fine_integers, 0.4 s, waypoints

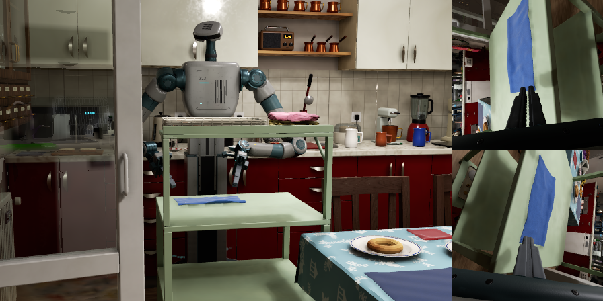R 447 -247 857, 71 39 -59, 61 7 79, 0. L 451 52 855, 76 -31 -57, -61 -7 -79, 6. Base. Camera 2793 -467 1301, -97 20 -12, 20 98 1
44695,-24684,85668,15241,19940,11720,0,45065,5211,85456,-16748,18214,-11790,551,0,0,0

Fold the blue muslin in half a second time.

45882,-23984,85909,13309,23598,10193,245,47837,4222,85718,-20290,15596,-11473,250,2,10,2
